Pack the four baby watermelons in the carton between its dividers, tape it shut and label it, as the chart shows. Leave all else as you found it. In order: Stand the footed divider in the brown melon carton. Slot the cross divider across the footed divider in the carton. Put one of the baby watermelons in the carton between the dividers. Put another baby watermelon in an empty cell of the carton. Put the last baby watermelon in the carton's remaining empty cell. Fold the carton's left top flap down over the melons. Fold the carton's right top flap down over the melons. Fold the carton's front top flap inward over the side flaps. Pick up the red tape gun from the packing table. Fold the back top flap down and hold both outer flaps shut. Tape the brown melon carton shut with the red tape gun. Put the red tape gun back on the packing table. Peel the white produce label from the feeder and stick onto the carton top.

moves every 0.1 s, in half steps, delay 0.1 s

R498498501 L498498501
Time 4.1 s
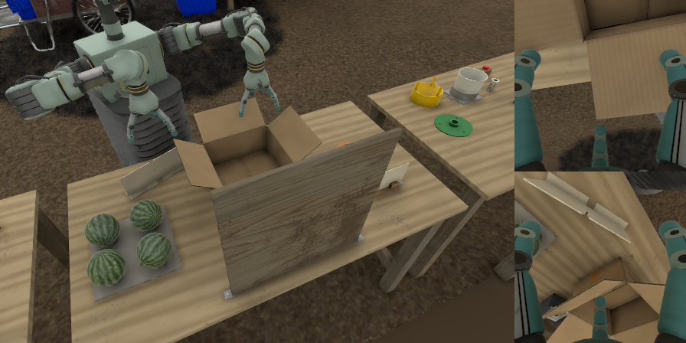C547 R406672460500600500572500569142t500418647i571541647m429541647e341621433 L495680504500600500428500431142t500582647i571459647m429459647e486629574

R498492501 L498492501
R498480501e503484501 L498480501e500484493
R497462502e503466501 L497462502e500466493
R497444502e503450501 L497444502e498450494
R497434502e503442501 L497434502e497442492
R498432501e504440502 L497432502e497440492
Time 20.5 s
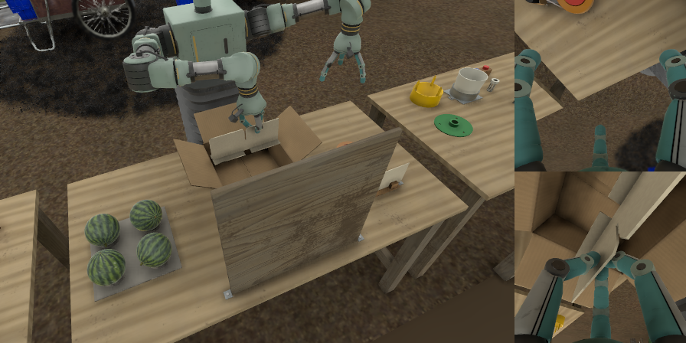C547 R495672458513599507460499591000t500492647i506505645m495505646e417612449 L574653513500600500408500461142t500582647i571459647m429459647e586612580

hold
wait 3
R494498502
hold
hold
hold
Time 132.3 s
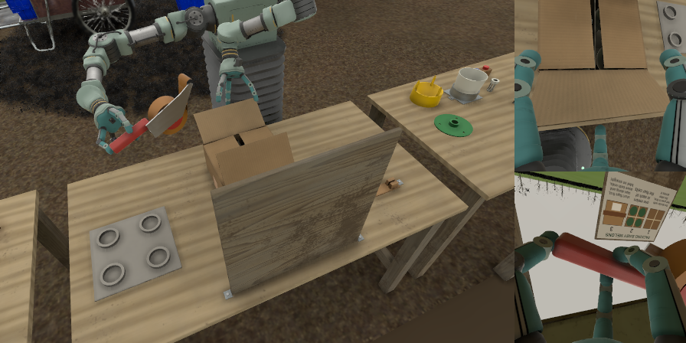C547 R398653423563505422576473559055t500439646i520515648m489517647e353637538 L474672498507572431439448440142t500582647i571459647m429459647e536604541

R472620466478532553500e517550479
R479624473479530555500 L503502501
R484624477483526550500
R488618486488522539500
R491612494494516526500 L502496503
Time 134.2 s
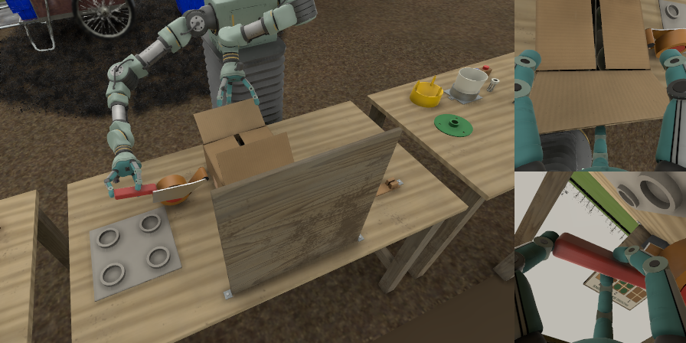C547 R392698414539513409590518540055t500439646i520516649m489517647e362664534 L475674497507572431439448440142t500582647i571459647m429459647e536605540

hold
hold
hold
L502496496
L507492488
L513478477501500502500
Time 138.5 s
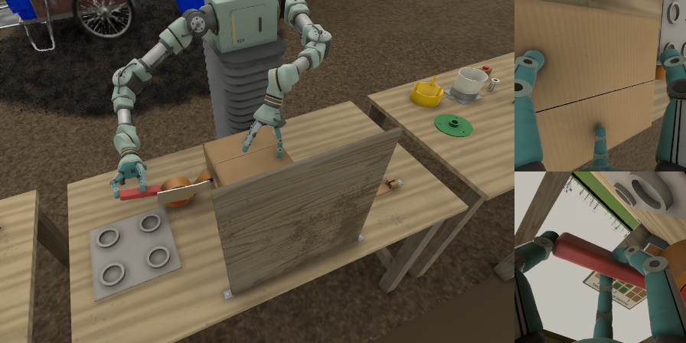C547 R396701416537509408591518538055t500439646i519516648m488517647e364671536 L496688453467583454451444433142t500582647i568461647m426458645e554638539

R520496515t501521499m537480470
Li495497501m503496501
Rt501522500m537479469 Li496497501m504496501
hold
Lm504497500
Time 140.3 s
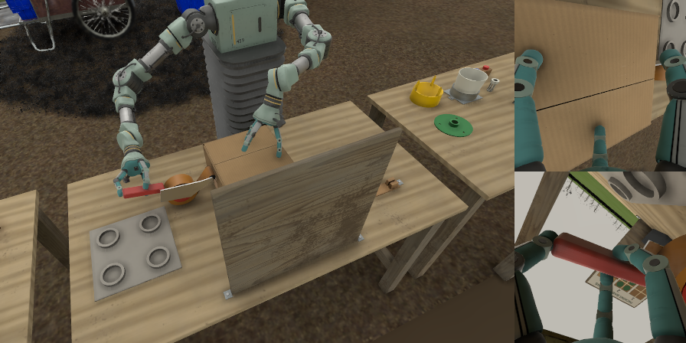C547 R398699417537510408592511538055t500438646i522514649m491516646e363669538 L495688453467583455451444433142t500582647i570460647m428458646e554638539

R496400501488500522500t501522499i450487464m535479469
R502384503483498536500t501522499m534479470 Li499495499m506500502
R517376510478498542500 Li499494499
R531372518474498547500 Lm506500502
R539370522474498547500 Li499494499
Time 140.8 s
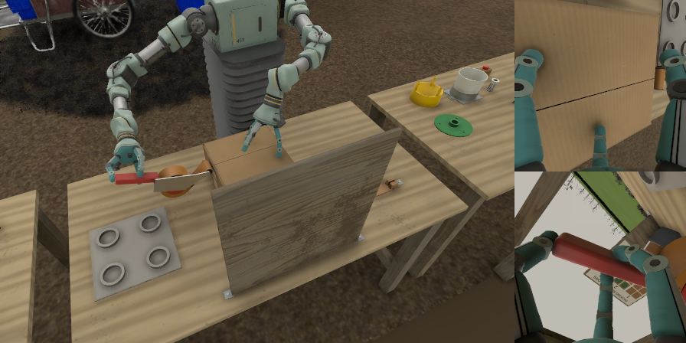C547 R398679417536508407587534537055t500439646i521515649m490517646e359665540 L495688453467583455451444434142t500582647i570460647m428458647e554639539

R543370524473498550500 Lm506501502
R547372526473498550500
R556382530473498550500 Li500494499
R571396534473498550500e504490485 L501508504
R583408541474498551500e510494479 Li500493498
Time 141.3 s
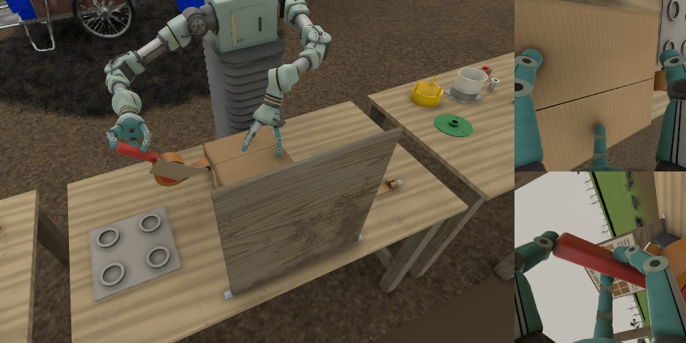C547 R406657421536504407570565530055t500439646i520516649m489517646e357662541 L495688453467583455451444434142t500582647i570460647m429459647e554639539

R592416544474496551500e512492475
R599420547474496551500e515486468
R600422548474496551500e515482466
R604428550474496551500e522482458 Li500493498
R607440551474496551500t501521500i453484465m537479471e529490454
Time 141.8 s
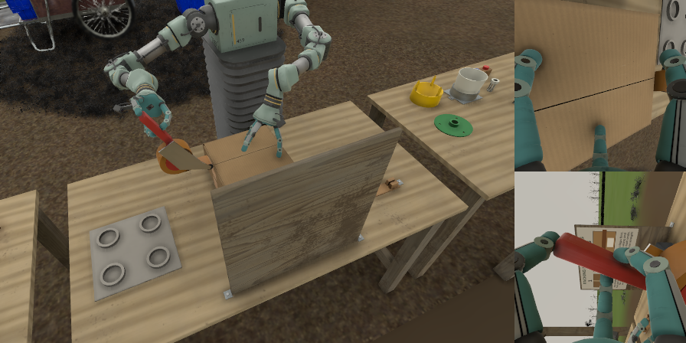C547 R424641429536501407541590517055t500440646i519517648m488517647e360660536 L495688453466583455451444434142t500582647i570460647m429459647e554639539

R610454551476494550500e540502449
R611466553476494547500 Li500493499m506501502
R600476548479496541500t501520499i454481464
R579482538484496533500
R554488526488498522500t501520499m539480469 Lm507501502
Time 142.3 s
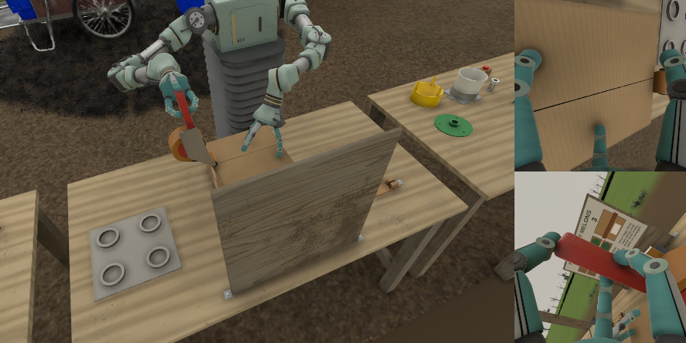C547 R447632439539499408505600501055t500441646i516518648m485518648e369660524 L495688453466583455450444434142t500582647i571459647m429459647e554639539

R530492516
hold
Ri458479466m542480468 Lm507502502
R501496502499500503500 Li501492499
R501496502
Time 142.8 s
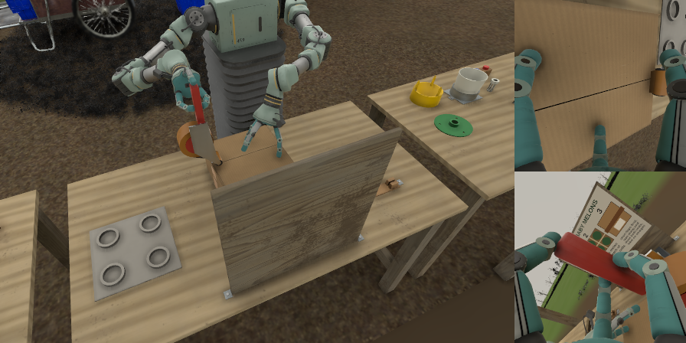C547 R452631442540498408498600497055t500441646i514519647m483518648e371661523 L495688453466583455450444434142t500582647i571459647m429459646e554639539

Rm543480467 Li500492498
Lm504501501
R500500500498496501500
R499504498498492504500 Lm504500502
R499512498496488505500
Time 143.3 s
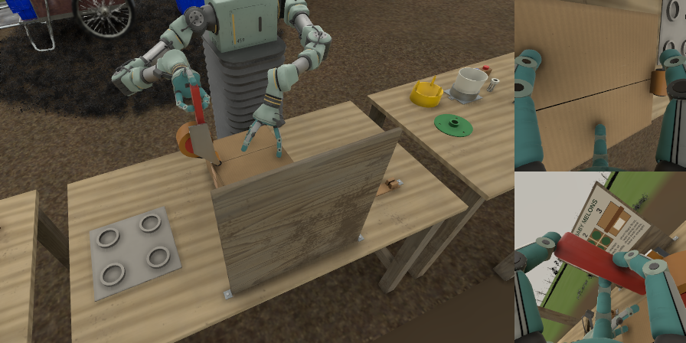C547 R452631441541498409497600497055t500441646i514519647m483518648e370660523 L495688453467583455450444434142t500582647i571459647m430460646e554639539

R497518499496488505500
R498520501i459479467m543481467 Li501493497
R499518503 Lm504499501
Li501494498m503499501
R503512501i459479466
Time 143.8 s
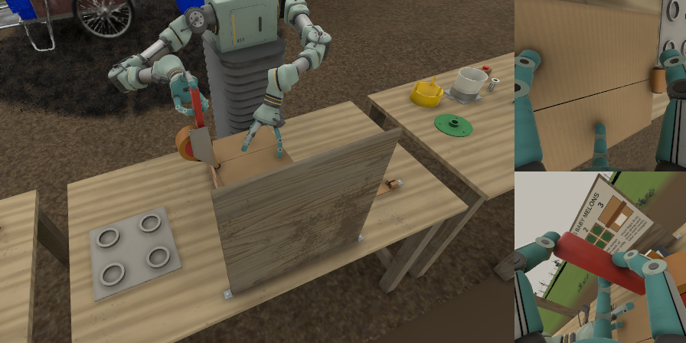C547 R452634441546497411496600495054t500440646i514517647m483516648e367659526 L495688453467583455451444434142t500582647i571458646m430460647e554639539

Li501495499
Lm502498500
Rt500522499i459481467 Lm502497500
hold
Lm501497500
R506506501 Li501496499
R511506505 Lm501497499
R520506508
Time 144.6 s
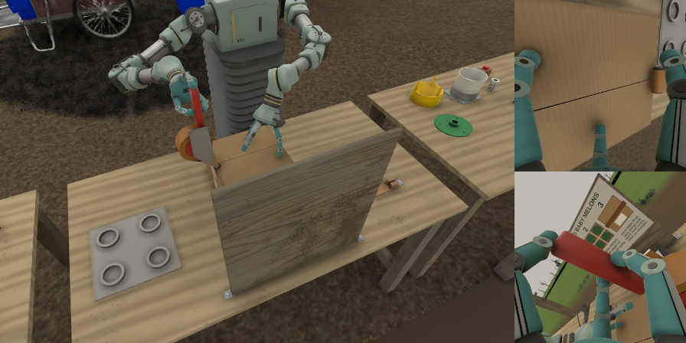C547 R451634441546497411496600495054t500438646i514516647m483515648e367660526 L495688453467583454451444434142t500582647i571458646m430460647e554639539

R532506515i460482468m544484466 Lm501496499
R541506518i460483470m545483465 Li501496499m500496499
R549506522 L503504508
R552506523t500522500i460484471m544484466 L506494513
R556506525 L513478523i501497499
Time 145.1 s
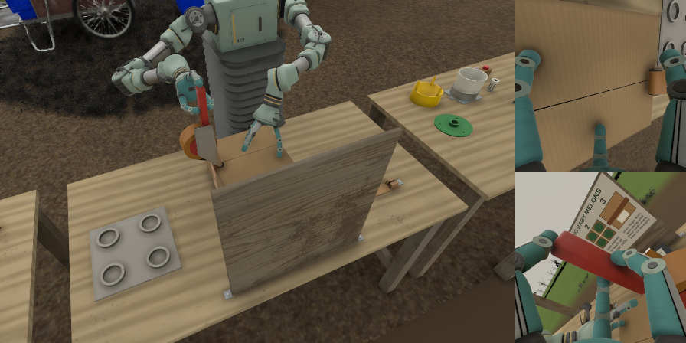C547 R456634443546497411495600494054t500438646i515515647m484515648e371662523 L495688453467583454451444433142t500582647i571458646m430460647e554639539

R561506529 L525452536m499496500
R568506533e564544469 L534428550501496502500i500501500m499499500
R573504537i459484469 L547418562504492502500i499503501m499502501
R576506538 L561422572507484503500
R578506537m543484467 L577432581512476504500i499502501m500503500
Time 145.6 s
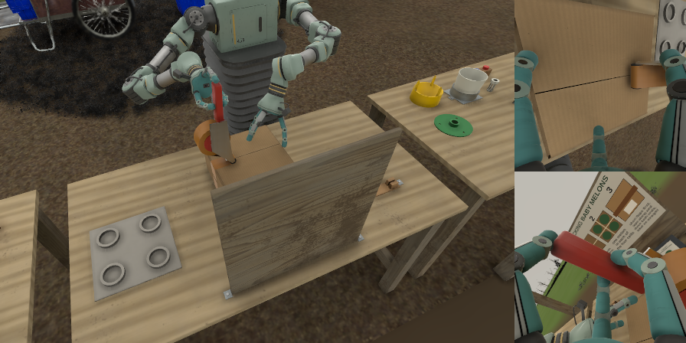C547 R468634448546497411495600495054t500438646i515515647m484515647e381669517 L500680460467583454453444432142t500582647i572457646m429456646e564634542

R578504537 L587438586516470506500
R578504537 L593444591517466508500i500501500
R578504537 L596446592519464507500
R578504537 L596448592519464507500
R578504537e594534482 L596448592519464507500
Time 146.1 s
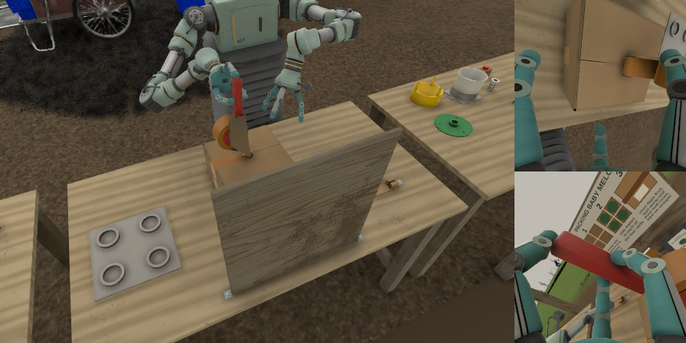C547 R484634455546498411495600495054t500438646i515515647m484515648e401676510 L519666478474586456472450418142t500582647i571459647m429459646e586622554

R578504537e599532486 L597448594519464507500
R579504538 L599448593519464507500
R579504538 L599448593519462507500
R575504536 L598448591519462507500
R568504533 L598448591519462507500
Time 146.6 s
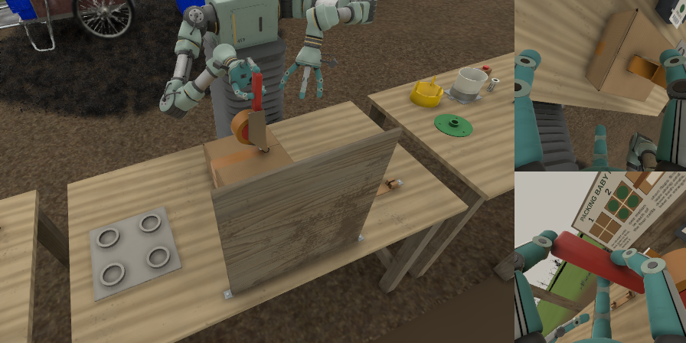C547 R498634461546498411495600495054t500438646i515515647m484515648e420681507 L539657496480590462497460408142t500582647i571459647m429459646e601615570

R563502532499498503500 L596448592519464507500
R559498530497498507500 L596448592519464507500
R562492531495498513500 L595448590519464507500
R574482534491498523500 L595448590521464505500
R588482542486498533500m542484468 L597448589521464505500
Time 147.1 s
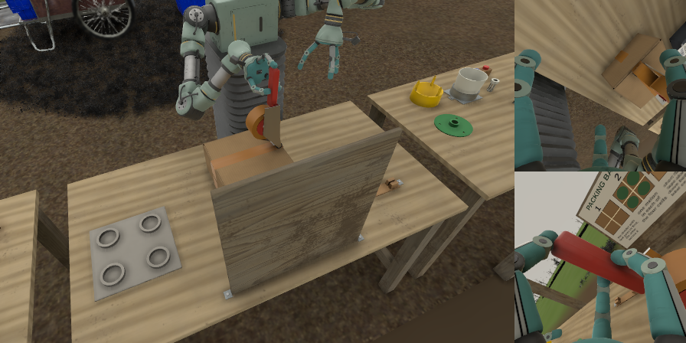C547 R509634466547498412493600494054t500438646i515516647m484515648e431682507 L557648512485593468520471406142t500582647i571459646m429459646e609610584

R600488548482498541500i460483470m542484469 L596448592519462507500
R609498554478496549500 L596448592519462507500
R613508556477496552500t500521499i460481468 L594448593519462507500
R614518558477496555500i459480467m543483468 L593448591519464507500
R612526555477496555500 L590450587519466507500
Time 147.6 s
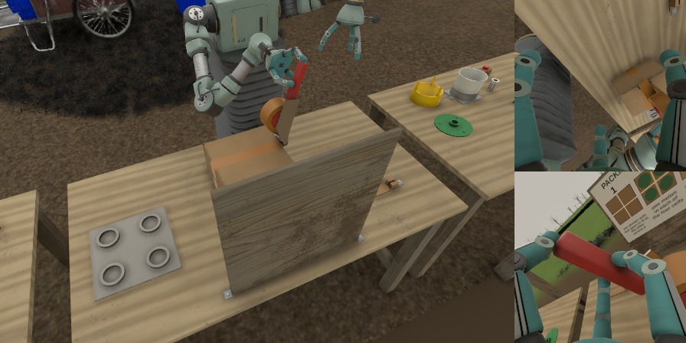C547 R530634475548501413466592483055t500440646i514517647m483516648e451676505 L577638530487596477545485412142t500582647i571459646m429459646e615605602

R608536553477496555500 L578456575516470506500
R600552548476496557500i460478466 L559464559512476504500
R593566545477496559500 L539476539508484502500
R588578542475496560500
R586582541475496560500i460477466m545483467 L506492508
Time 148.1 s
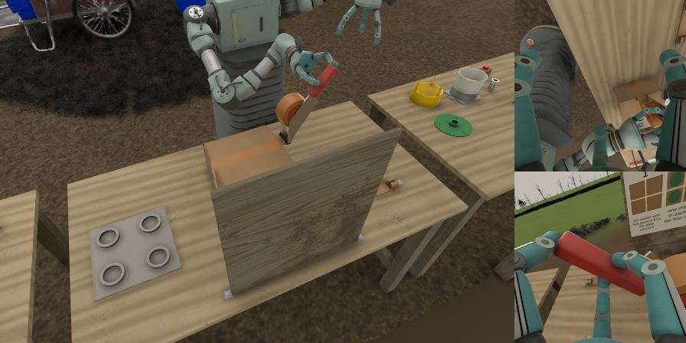C547 R552643485549507413435570469055t500441646i513518647m482517648e467671508 L593630544487598484562495422142t500582647i571459646m429459646e617602615

R583584541477498559500
R576582538479498558500 L497496502
R564582534481498554500
R550580527480498549500
R535578520481498544500
